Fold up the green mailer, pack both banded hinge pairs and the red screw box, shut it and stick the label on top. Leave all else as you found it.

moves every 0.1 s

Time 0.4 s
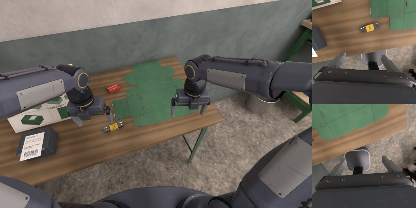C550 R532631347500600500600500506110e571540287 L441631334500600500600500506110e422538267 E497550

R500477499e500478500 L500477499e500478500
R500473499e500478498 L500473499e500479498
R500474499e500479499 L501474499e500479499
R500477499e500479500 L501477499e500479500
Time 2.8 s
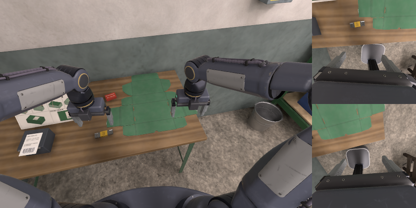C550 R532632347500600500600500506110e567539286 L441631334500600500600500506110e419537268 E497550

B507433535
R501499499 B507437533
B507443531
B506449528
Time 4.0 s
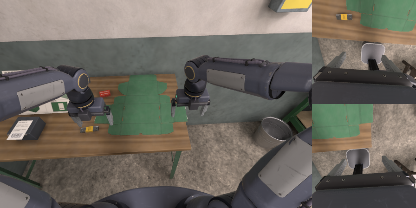C550 R532632347500600500600500506110e571539287 L441631334500600500600500506110e422537267 E497550

E502501
E517505
E538511
E554516
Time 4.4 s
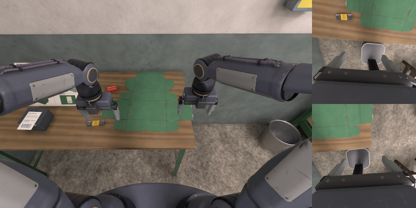C551 R539631345500600500600500501110e573539283 L447631338500600500600500501110e424537272 E500551

E550515
hold
hold
hold
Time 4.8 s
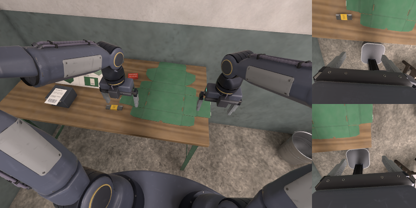C554 R557631337500600500599500484110e581538271 L466630346500600500599500484110e432536285 E510554

hold
hold
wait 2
R503515520503500499460 L501514520504500499460
R507531540507500499460 L501528541507500499460
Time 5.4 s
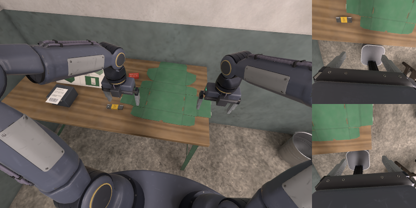C554 R558632341500600502599500483110e581539274 L466632350501600502599500483110e433536288 E510554

R510541552508501499460 L502535552508501499460
R510539551509501498460 L502534551509501498500
R509538549509501498460 L502533550510500498460
R508537548509501499460 L501532549510500498460
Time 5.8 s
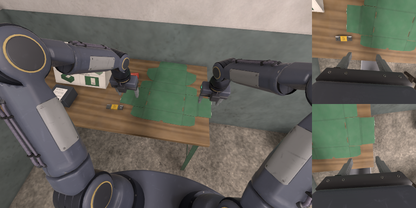C554 R562650362503599513598500482070e579547292 L467647371503599514598500483074e438543305 E510554

R510537548509501499460 L502532549510501498460
R510537549509500498460 L502533549510501498460
R510538550509500498460 L502534551510500498460
R509538550509501498468 L501533551510500498469
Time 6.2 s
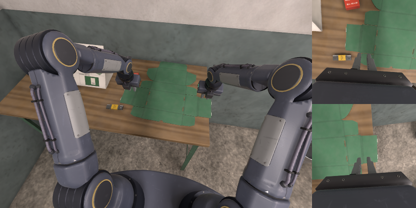C554 R566668385505597525598500482010e577561308 L467663395506596528598500482010e442554321 E510554

R509538549509501498500 L501532550510501498500
R509538550509501498500 L502533550510501498500
R509537549509501499500 L502532549510500498500
R509535546509500499500 L502533550510500498500
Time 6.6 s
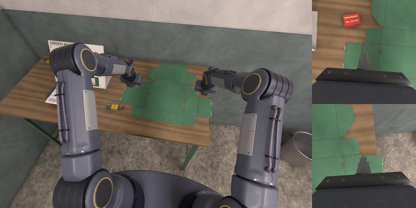C554 R569685406507593536598500480000e574579321 L468678416508591540598500481000e445570334 E510554

R506522529506500499500 L502533551510501498500
R502507511 L502530547509501499500
L501517528506500499500
L501504509
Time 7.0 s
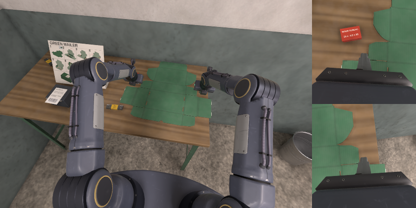C554 R570689411508592539598500480000e573588324 L468688431510587549598500480000e446588343 E510554

hold
hold
hold
hold
R500498498
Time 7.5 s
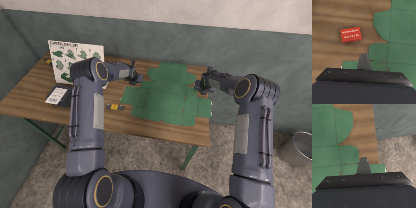C554 R570688411508591540598500480000e573588324 L468688431510587549598500480000e446588343 E510554

L500498498
hold
hold
hold
R500511501 L500510501
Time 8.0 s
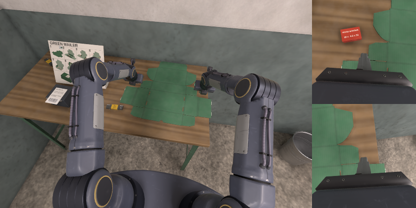C554 R570688411508591540598500480000e573587324 L468688431510587549598500480000e446588343 E510554

R501521502 L500521502
R500521501 L501522500
R500513498 L503513498
R504505493 L512505492
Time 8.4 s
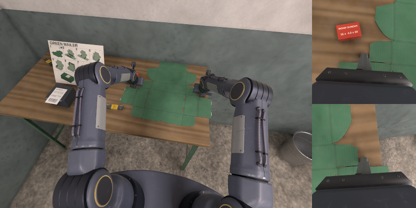C554 R570696412508591540598500480000e572593326 L469695432510586549598500480000e447594345 E510554

R510503489 L523503487
R520503487 L532503484498500500500
R527503487498500500500 L534503485
R528503483496500500500 L530503482496500500500
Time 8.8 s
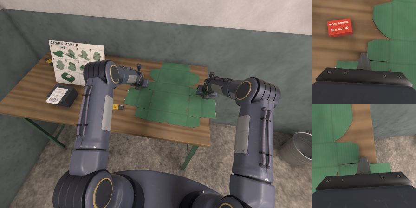C554 R576696408507591540598501481000e577591325 L478695428508587549598501481000e457590345 E510554

R522503478495500500500e520497492 L522503476493500500500
R512503468492499501500 L511504465489500500500
R502504459489499501500 L502504454486500501500
R495504453488499501500 L496504448484499502500
